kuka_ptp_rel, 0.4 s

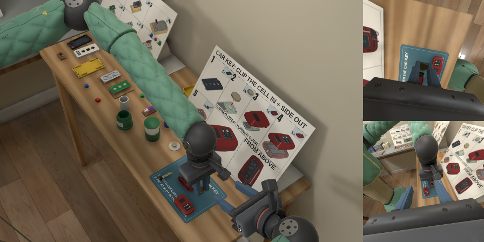R joints 77 66 -66 92 147 -83 107, 755 -382 256, -15 89 -42, 99 17 0, 54. L joints 106 4 -111 85 109 -65 173, 763 -245 69, 2 -12 -99, -99 -13 -1, 18. Torso joints 540. Base. Camera 422 -793 1116, 29 58 -76, 90 -43 1

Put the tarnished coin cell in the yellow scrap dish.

R: PTP_REL {A1 -7.25, A2 -1.51, A3 3.01, A4 4.42, A5 13.41, A6 9.86, A7 -4.54}
R: GRIP(42.2)
L: PTP_REL {A1 2.13, A2 14.06, A3 3.30, A4 14.11, A5 -0.41, A6 23.57, A7 0.77}
L: GRIP(10.7)
SET_base({forward 0.0, left -0.1, turn_left -0.05})
